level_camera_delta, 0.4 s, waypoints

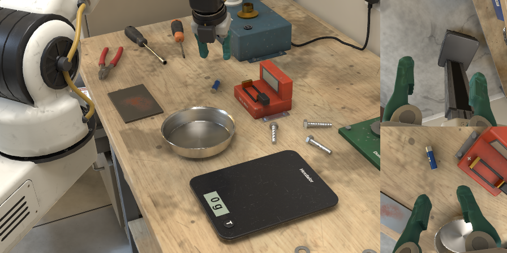R 16 529 1060, 8 97 25, 95 0 -30, 34. L -489 365 1062, 0 100 0, 91 0 -42, 72. Camera 658, -4 56 83, 100 7 0

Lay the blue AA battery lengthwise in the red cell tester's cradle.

R494568553505497498500 L500500500
